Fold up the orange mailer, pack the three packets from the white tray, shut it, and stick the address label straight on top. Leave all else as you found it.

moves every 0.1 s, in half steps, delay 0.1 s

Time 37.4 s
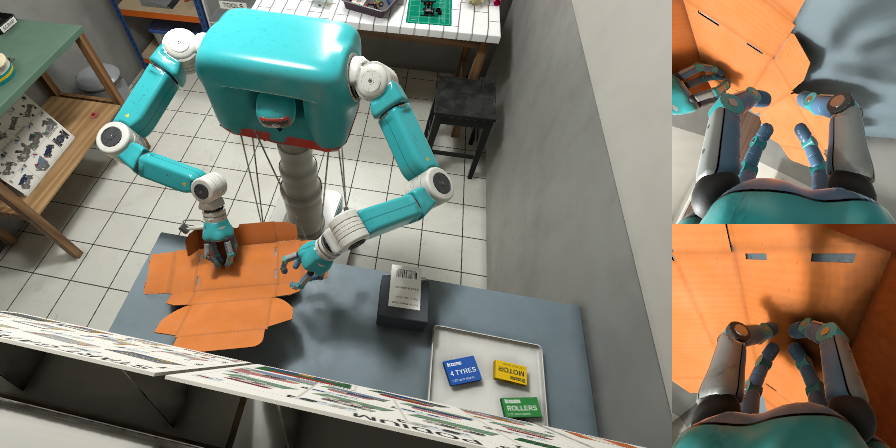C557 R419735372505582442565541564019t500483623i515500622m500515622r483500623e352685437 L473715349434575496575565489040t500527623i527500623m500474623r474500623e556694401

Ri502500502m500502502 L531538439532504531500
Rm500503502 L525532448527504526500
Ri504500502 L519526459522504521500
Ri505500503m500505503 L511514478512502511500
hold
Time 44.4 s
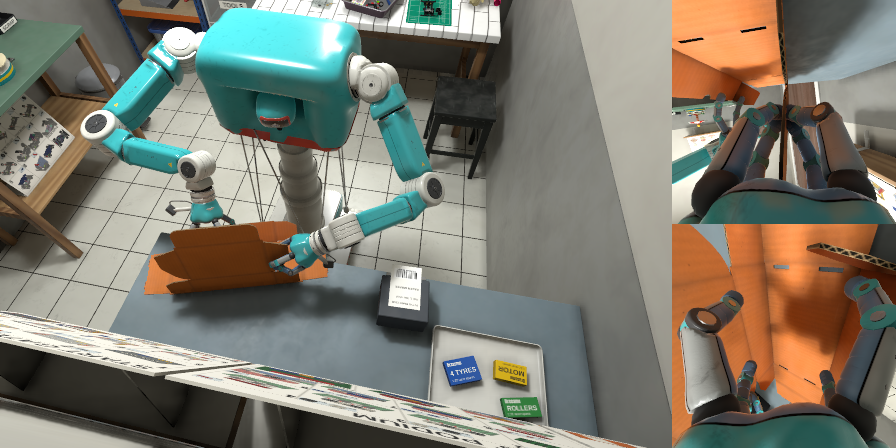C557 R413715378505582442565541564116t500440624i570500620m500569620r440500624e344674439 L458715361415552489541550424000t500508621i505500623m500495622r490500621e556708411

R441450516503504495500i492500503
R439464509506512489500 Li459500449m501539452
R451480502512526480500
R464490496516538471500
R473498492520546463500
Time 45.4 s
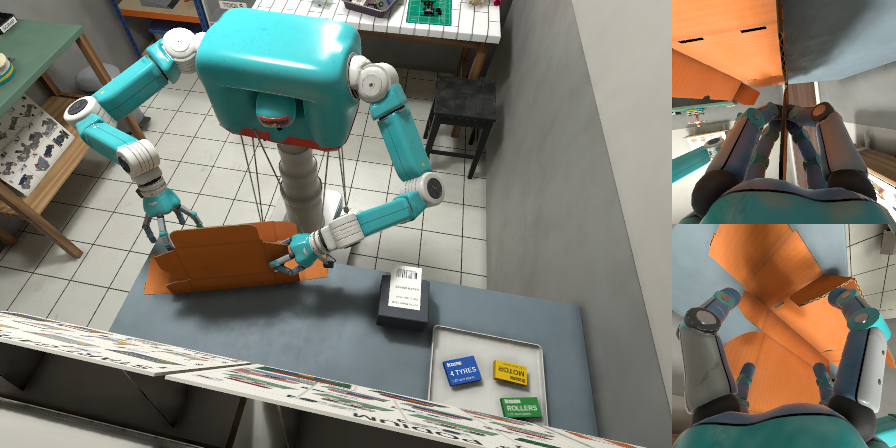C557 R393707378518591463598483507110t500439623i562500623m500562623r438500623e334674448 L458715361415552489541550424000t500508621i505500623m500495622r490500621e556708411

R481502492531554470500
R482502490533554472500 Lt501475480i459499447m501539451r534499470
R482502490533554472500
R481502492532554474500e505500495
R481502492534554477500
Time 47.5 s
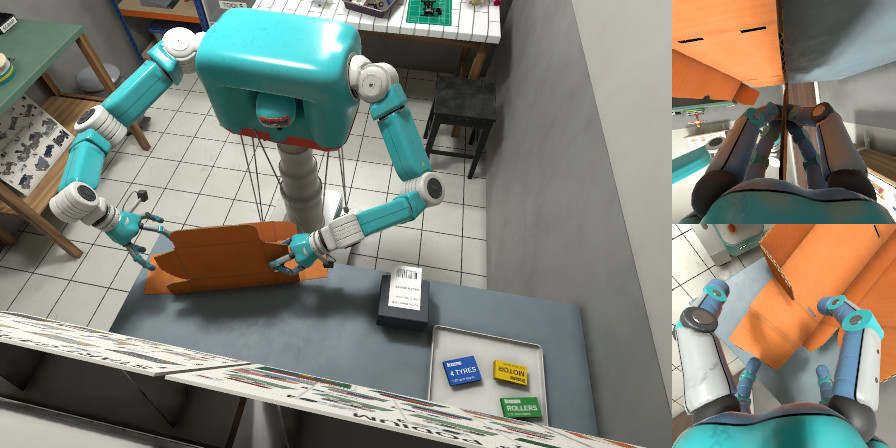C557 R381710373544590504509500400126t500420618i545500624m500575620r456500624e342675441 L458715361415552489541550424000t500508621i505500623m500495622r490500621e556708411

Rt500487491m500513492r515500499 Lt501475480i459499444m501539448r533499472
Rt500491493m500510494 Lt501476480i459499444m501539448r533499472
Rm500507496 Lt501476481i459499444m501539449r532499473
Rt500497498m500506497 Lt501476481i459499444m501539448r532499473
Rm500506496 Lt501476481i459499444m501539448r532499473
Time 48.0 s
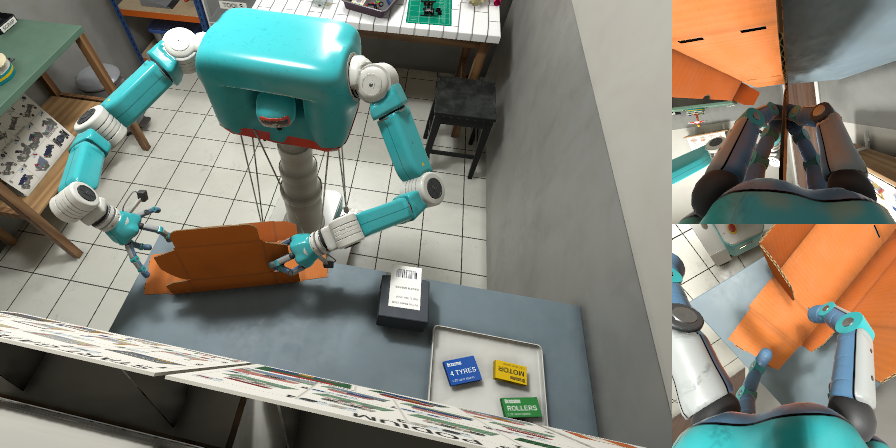C557 R381710373544590504509500400126t500403606i540500623m500594610r473500623e342675441 L458715361415552489541550424000t500508621i505500623m500495622r490500621e556708411

Lt501476481i459499443m501539448r532499473
Lt501476481i459499443m501539448r532499473
Lt501476481i459499443m501539448r532499473
Lt501476481i459499443m501539448r532498474
Lt501476481i459499443m501539448r532498474
Lt501476482i459499443m501539448r532498474
Lt501476481m501539447r532498474
Lt501476481i459499442m501539447r532498474
Lt501476481i459499442m501539447r532498474
Lt501476481i459499442m501539447r532498474
Lt501476482i459499442m501539447r532498475
R501508496497498497500 Lt501476482i459499442m501539447r531498475
R500528490490498490500 Lt501476482i459499442m501539447r531498475
R499548485485498483500 Lt501476482i459499442m501539447r531498475
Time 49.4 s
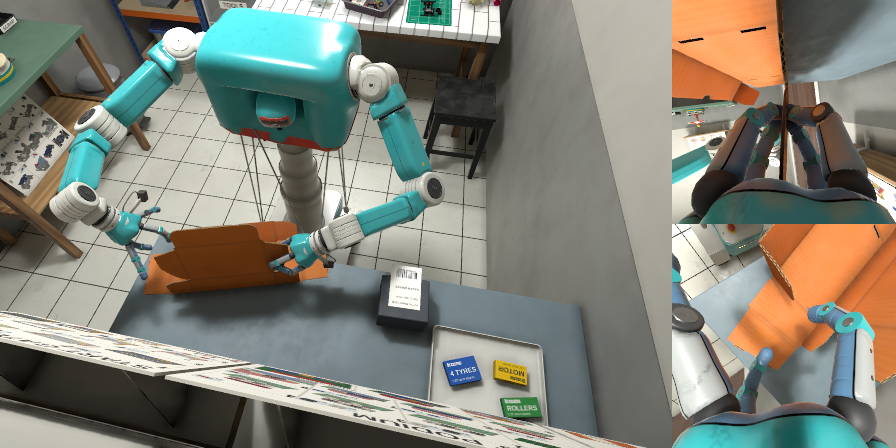C557 R381712372545589502510497401126t500402606i540500623m500599606r473500623e342677441 L458715361415552489541550424000t500508621i505500623m500495622r490500621e556708411

R500558482484498480500 Lt501476482m501539447r531498475
R505554485486498479500 Lt501476481i459499441m501539446r531498475
R512548492492498478500 Lt501476481i459499441m501539446r531498475
R519538498497498477500 Lt501476482i459499441m501539446r531498475
R527528500501496478500 Lt501476482i459499441m501539446r531498475
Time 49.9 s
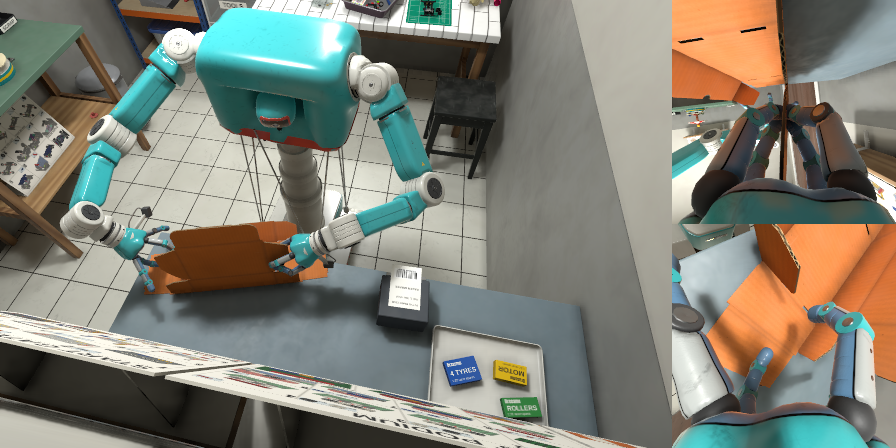C557 R383726369562578494510485402126t500402606i540500623m500599606r473500623e344689444 L458715361415552489541550424000t500508621i505500623m500495622r490500621e556708412

R533516501500496482500 Lt501476482i459499441m501539446r531498476
R538508504501498484500 Lt501476482i459499441m501539446r531498476
R538502504501498486500 Lt501476482m501539446r531498476
R538500502501498488500 Lt501476482i459499440m501539446r531498476
R534500503502500490500 Lt501476482i459499440m501539446r531498476
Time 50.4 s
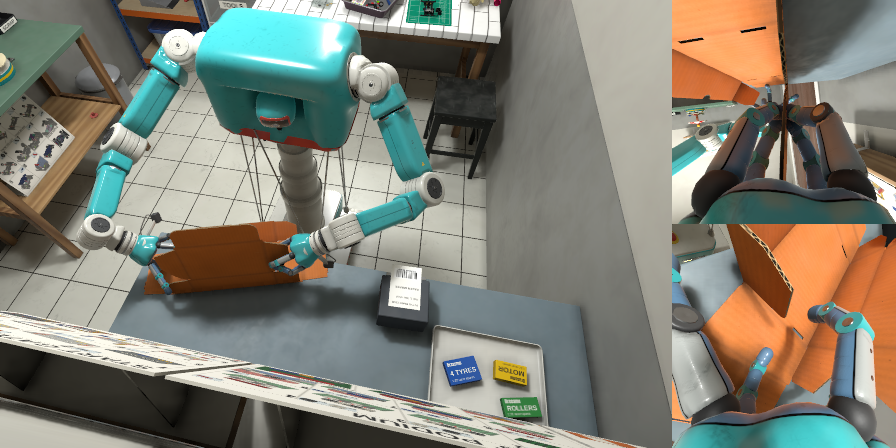C557 R394729369575566497510484402126t500402606i540500623m500599606r473500623e349694443 L458715361415552489541550424000t500508621i505500623m500495622r490500621e556708412

R530498504501500494500e502506500 Lt501476482i459499440m501539446r531498476
R526498504 Lt501476482i459499440m501539446r530498476
R522498501 Lt501477482i459499440m501539445r530498476
R522498503 Lt501477483i459499440m501539446r530498477
R518498502 Lt501477483i459499440m501539446r530498477
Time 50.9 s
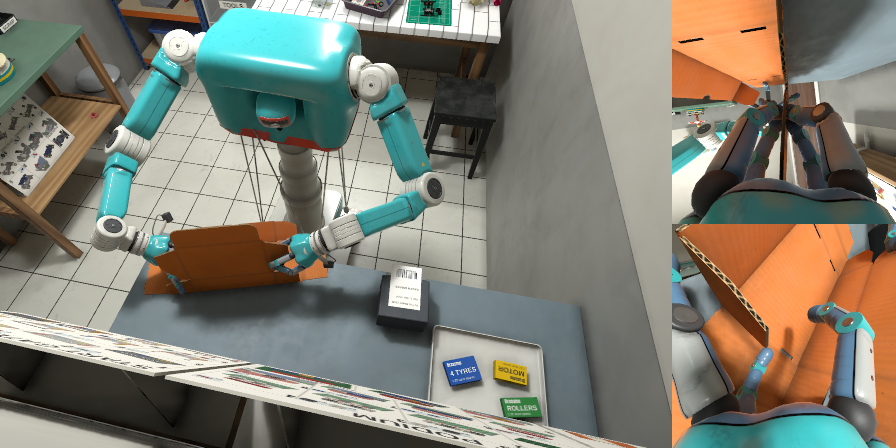C557 R401729370577564497510484402126t500402606i540500623m500599606r473500623e350695443 L458715361415552489541550424000t500508621i505500623m500495622r490500621e556708411

R512498501 Lt501477482m501539445r530498477
Lt501477482i459499439m501539445r530498477
R504498501 Lt501477482i459499439m501539445r530498477
Lt501477482i459499439m501539445r530498477
R504498501500498500500 Lt501477482i459499439m501539445r530498477
Rt500501500 Lt501477483i459499439m501539445r530498478
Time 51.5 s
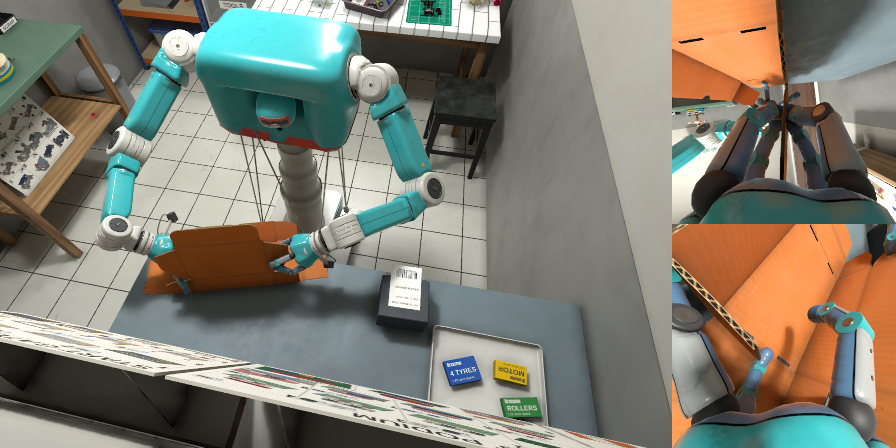C557 R403730370577564497509485402126t500402605i540500623m500599606r473500623e351696443 L458715361415552489541550424000t500508621i505500623m500495622r490500621e556708411

Lt501477483i459499439m501539445r530498478
Rt500511509r486500500 Lt501477483i459499439m501539445r530498478
Rt500522516 Lt501477483m501539445r530498478
Rt500530519m500494505r487500500 Lt501477483m501539445r530498478
Rt500532516r489500500 Lt501477483i459499438m501539445r529498478
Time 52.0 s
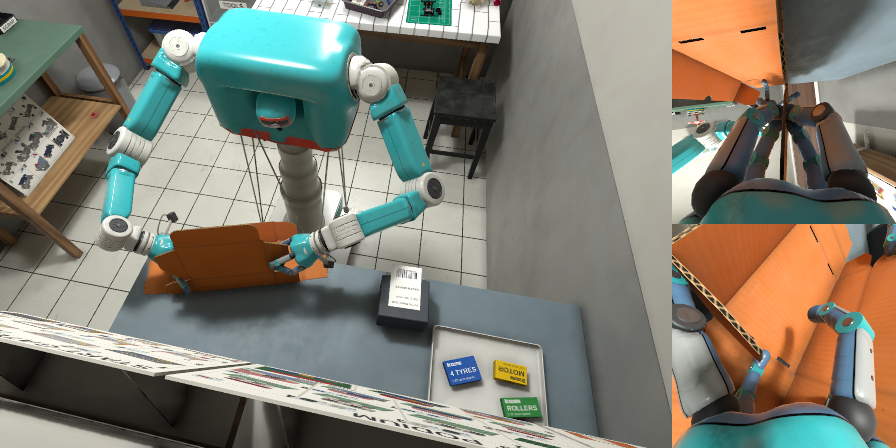C557 R403730370577564498510485402126t500414615i540500623m500599606r465500623e351695443 L458715361415552489541550424000t500508621i505500623m500495622r490500621e556708411

Rt500533511r484500499 Lt501477483i459499438m501539445r529498478
R504498499498500500500t500531508r483500500 Lt501477483i459499438m501539444r529498478
R505500497t500523506r481500500 Lt501477483i459499438m501539444r529498478
Rt500514504r479500500 Lt501477483i459499438m501539444r529498478
Lt501477483i459499438m501539445r529498479
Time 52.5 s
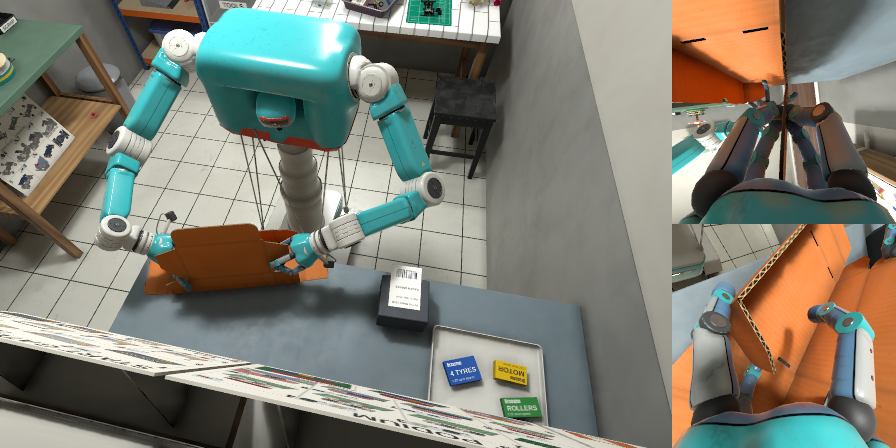C557 R402729371577563499511485402126t500432626i540500623m500593611r462500622e351695443 L458715361415552489541550424000t500508621i505500623m500495622r490500621e556708412

Lt501477483i459499438m501539444r529498479
Lt501477483m501539444r529498479
Lt501477483m501539444r529498479
Lt501477483i459499437m501539444r529498479
Lt501477483i459499437m501539444r529498479
R505504495502502500500 Lt501477483i459499437m501539444r529498479
R506504493504502501500 Lt501477483i459499437m501539444r529498479
R506504491506502501500 Lt501477483m501539444r529498479
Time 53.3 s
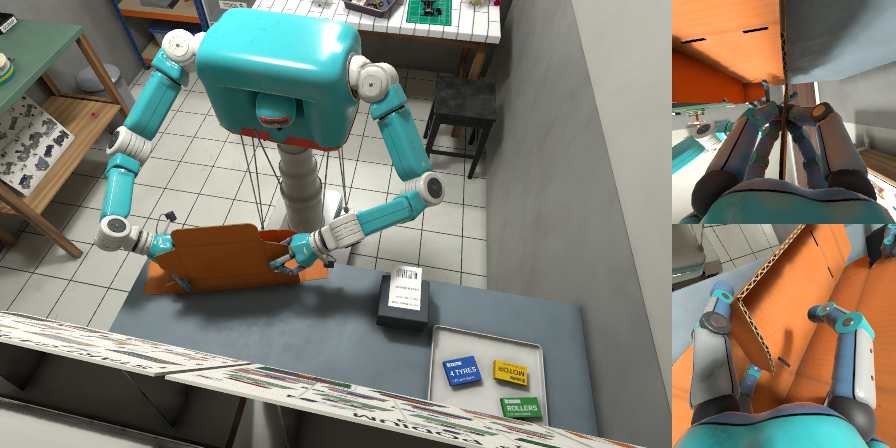C557 R402729370577563499511486402126t500431625i540500623m500593611r462500622e351695442 L458715361415552488541550424000t500508621i505500622m500495622r490500621e556708411

R504506491506502501500t500490495r495500502 Lt501477483m501539444r529498479
R504508491508502502500t500483490r492500502 Lt501477484m501539444r529498479
R506508491510502502500t500478486r489500502 Lt501477484m501539444r529498479
R504506491508502500500t500482487m500499501r485500501 Lt501477484m501539444r529498479
R504508493508500500500t500495497m500498501r482500500 Lt501477483m501539444r529498479
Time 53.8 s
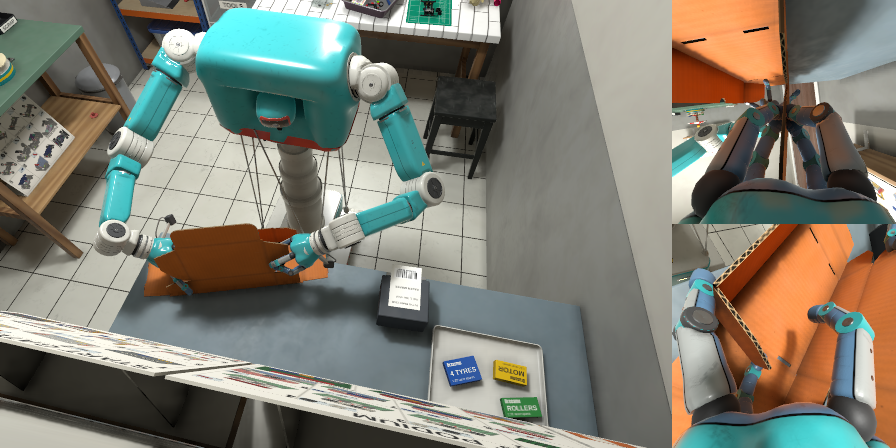C557 R403729369576565502510491401126t500412614i540500623m500593611r463500623e355692439 L458715361415552488541550424000t500508622i505500622m500495622r490500621e556708411

R501508494506500499500t500514509r479500499 Lt501477483m501539444r529498479
R501510496t500520513 Lt501477483m501539444r529498479
Rt500521512 Lt501477483m501539444r529498479
Rt500521510 Lt501477483m501539443r529498479
Rt500520508r479500499 Lt501477483m501539443r529498479
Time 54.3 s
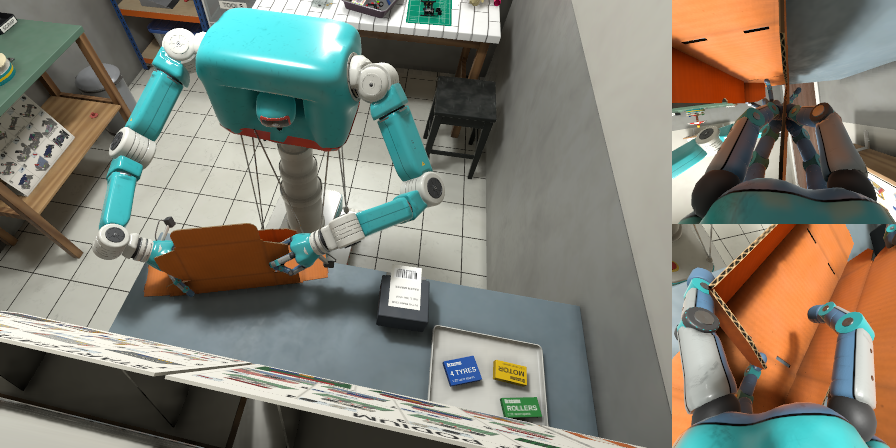C557 R403729368577564505511495401126t500423621i540500623m500591612r462500623e357691437 L458715361415552488541550424000t500508622i505500622m500495622r490500621e556708411

Rt500519507 Lt501477483m501539443r529498479
Rt500516506 Lt501477483m501539443r529498479
L500508498505498497500t501488493i470499473m502528476r516499491
R501512494502504500500 L506502493509494498500t500499500i499500500m500501500r501500500
L508498490512494501500t500501500i501500500m500499500r499500500
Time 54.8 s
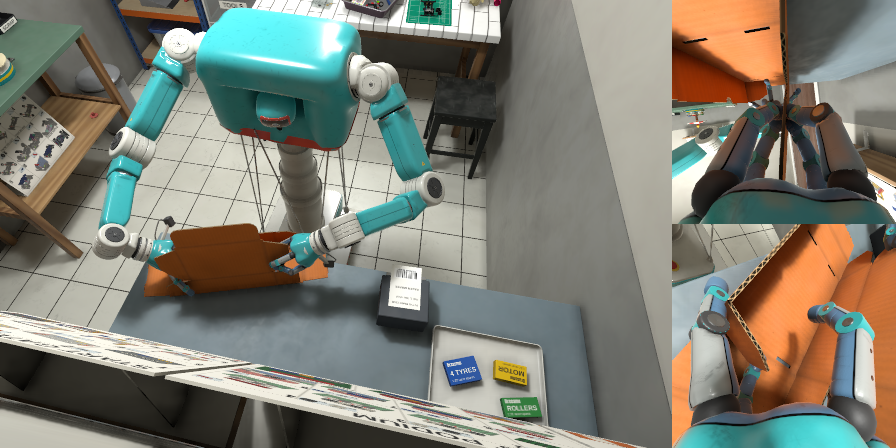C557 R403729368577564505512494401126t500427624i540500623m500591612r461500623e357691437 L458715361416553488542551425001t500509622i505500623m500494622r490500621e556708411

R500512498 L506494489512494501500t500503500i502500500m500498500r497500500
Rt500496497r497500501 L503494488512496501500t500503499i502500499m500498499r496500500
Rt500490493r495500501 L503494488510496500500t500508500i511500499m500489499r491500500
Rt500486491m500499501r493500502 L502494490510496502500t500519500i522500499m500478499r480500501
Rt500486491m500497502r489500502 L502496490510496502500t500527500i529500499m500472500r475500501
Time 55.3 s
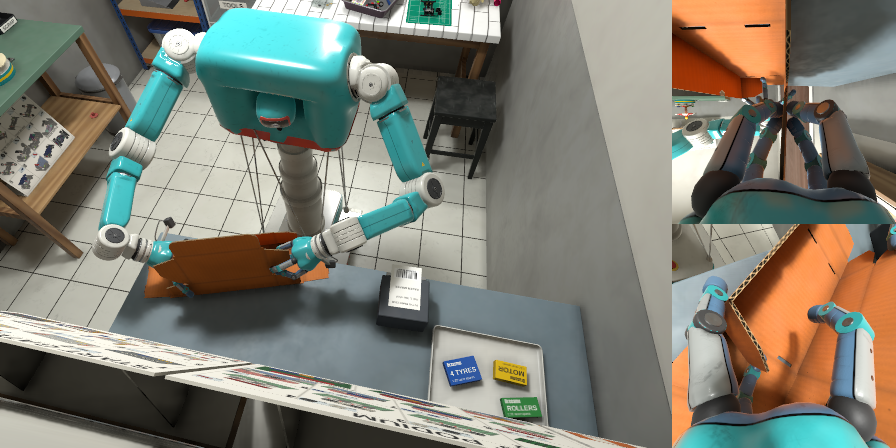C557 R403729367576565505511495401126t500422620i540500623m500592611r462500623e357691437 L459714358416553490545559433014t500516622i512500623m500488622r484500622e555707410

Rt500492495m500497502r486500501 L506496491508498500500t500524500i527500500m500474500r475500501
Rt500506505r482500501 L514496493506498499500t500514500i517500500m500483500r485500500
L528496496504498499500m500491500r493500500
L541494499505498497500
Rt500518508r494500499 L551490501508498493500
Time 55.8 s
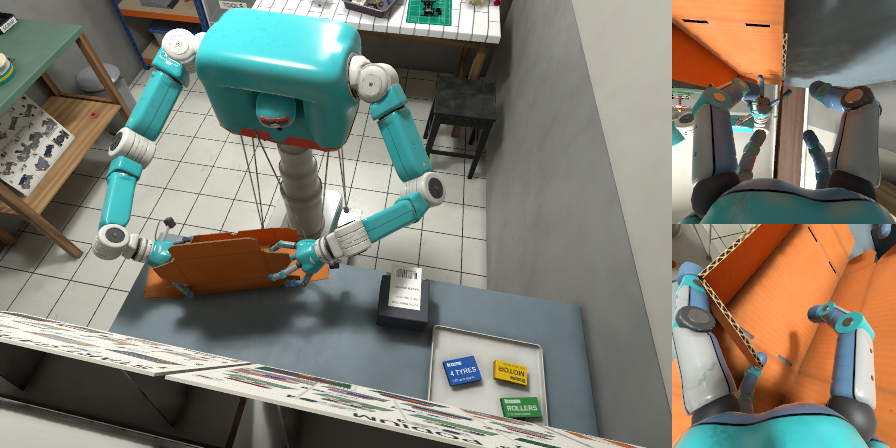C557 R403729367576565505511495401126t500415617i540500623m500591612r462500624e357691437 L464713356416554492547563438069t500542623i541500623m500459623r458500623e558705410

Rt500522509r491500499 L559490502508496490500
Rt500519507m500497502r488500498 L556492508517490489500
Rt501509503m499494504r485500499 L542494513528482494500
Rt501504501m498490506r482500499 L525496516538472496500
Rt502504502m497491506r479500500 L510498519547462500500
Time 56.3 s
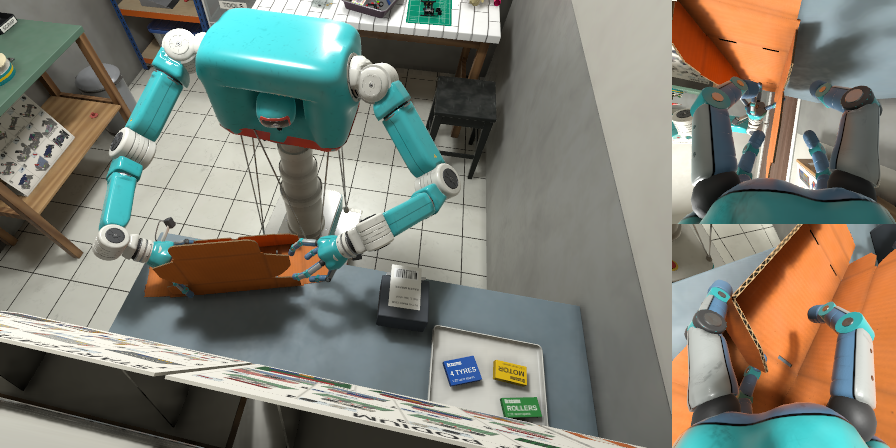C557 R403729367576564505511494401126t500430624i540500623m500590612r462500622e357691437 L477712359421561493557569456070t500542623i541500623m500458623r458500623e567701413

L502498521553458503500
L500498520556456504500
L500500520556454504500
L500500520554454504500
L502500521554456504500
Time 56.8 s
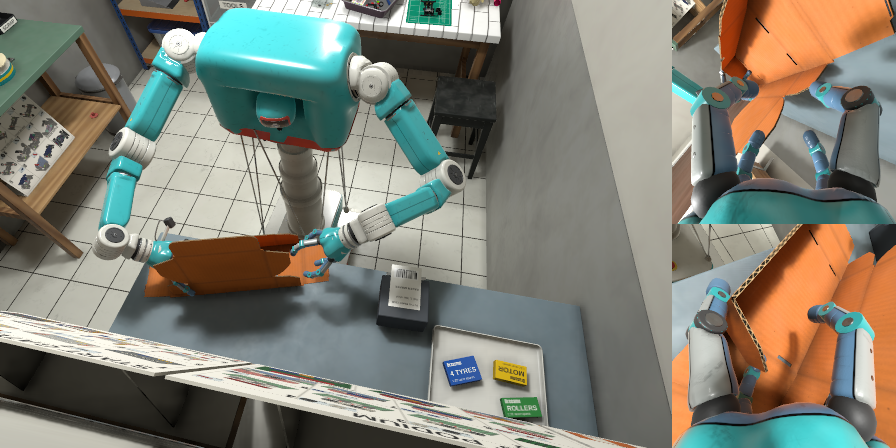C557 R403729367577564504510494401126t500429624i540500623m500586615r461500622e356691437 L478712364422563492560577520070t500542623i541500623m500458623r458500623e570701415

L502500521556456504500
L500500520554454504500
L500500520554454504500
L499500522556454506500
L499500522556454506500
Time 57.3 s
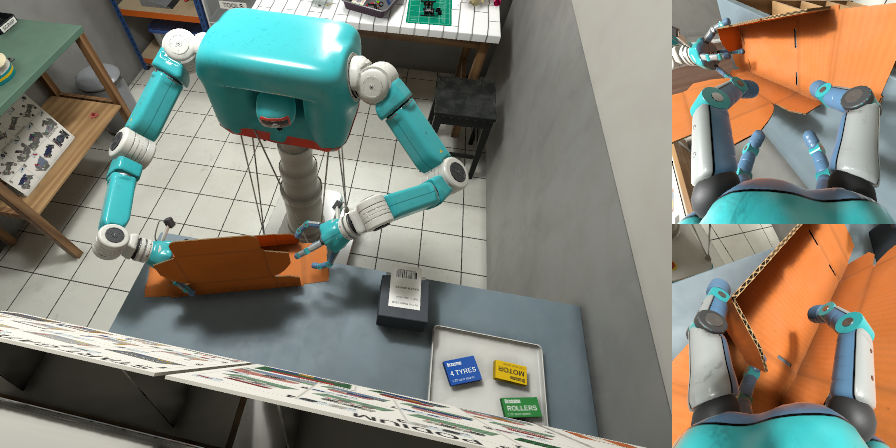C557 R403729367577564504510494401126t500429624i540500623m500586615r461500622e357691437 L478712370423563492536553577070t500542623i541500623m500458623r458500623e572702418

L500500520554454504500
L500500520553454503500e501512513
L500500518548460504500
L501498515540466504500
L500498510528476502500
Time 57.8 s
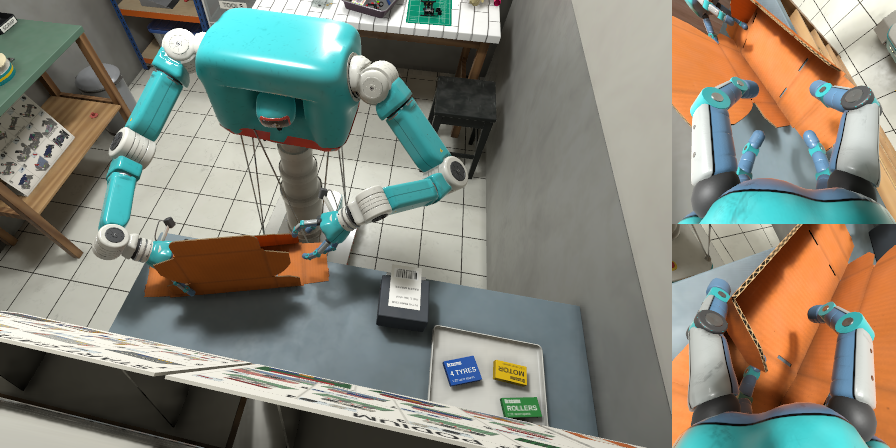C557 R403729367577564504510494401126t500429624i540500623m500586615r461500622e357691437 L478713376424564491496509600070t500542623i541500623m500458623r458500623e573705421

hold
L500500500504498501500
hold
L500498500
Lt500517501i498500501m500484500r513500501
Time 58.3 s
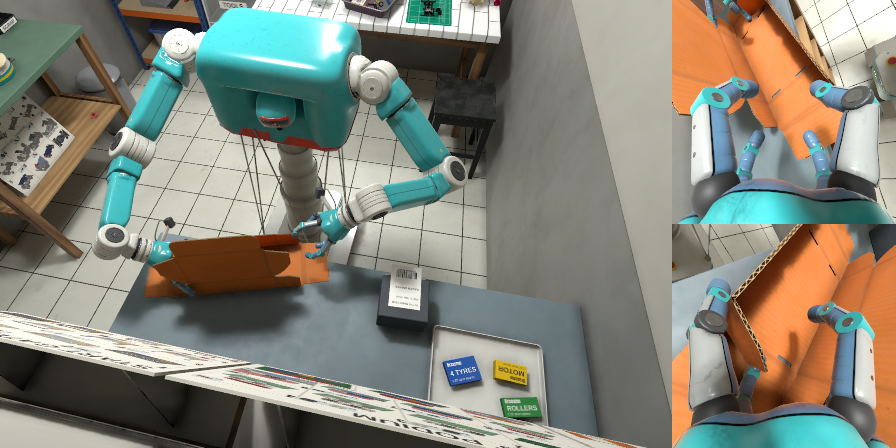C557 R403729367577564504510494401126t500429624i540500623m500586615r461500622e357691437 L478713377424564491489500599070t500542623i541500623m500458623r458500623e573705421

Lt500515501r508500503
Lt500523497i498500500m500479498r509500503
Lt500520496i499500500m500479496r509500503
Lt500517496m500482496r509500502
Lt500512497m500486496r511500501
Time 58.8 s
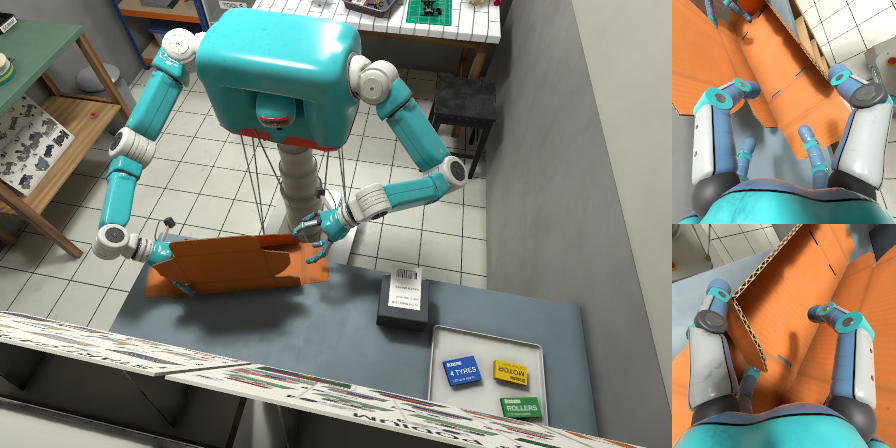C557 R403729367577564504510494401126t500429624i540500623m500586615r461500622e357691437 L478713377424564491489500599121t500569621i539500623m500434621r469500627e573705421

Lt500510497m500490497r513500499
Lt500509497m500492497r514500497
Lt500508497m500493498r515500496
Lt500508497m500494498r512500497
Lt500508496m500494498r508500498
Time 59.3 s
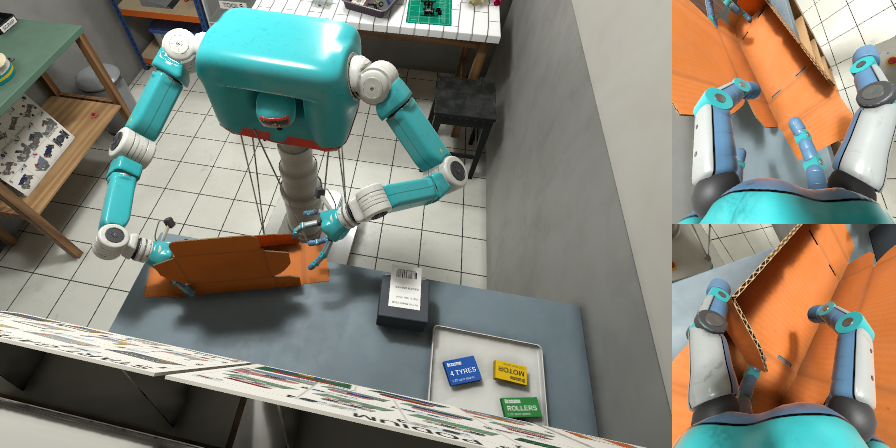C557 R403729367577564504510494401126t500429624i540500623m500586615r461500622e357691437 L478713377424564491489500599126t500584617i540500623m500419617r487500625e573705421

Lt500507496m500494498
Lm500494498
Rm500505497r496500502 Lt500502498m500495497
Rm500507495r494500502 Lm500497498
Rr492500502
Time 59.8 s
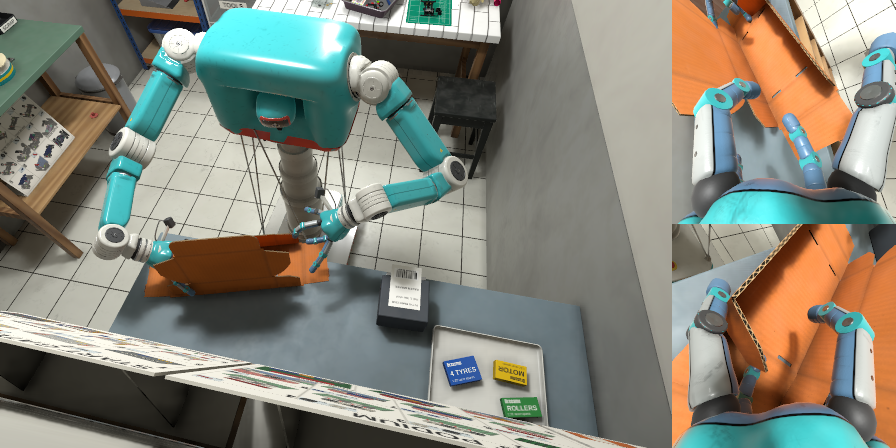C557 R403729367576564504510494401126t500429624i540500623m500588614r462500623e357691437 L478713377424564491489500599126t500592612i540500623m500411614r493500623e573705421

Rm500502498r489500502
Rm500499501r485500501
Rm500497502r482500500
hold
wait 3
L497514497
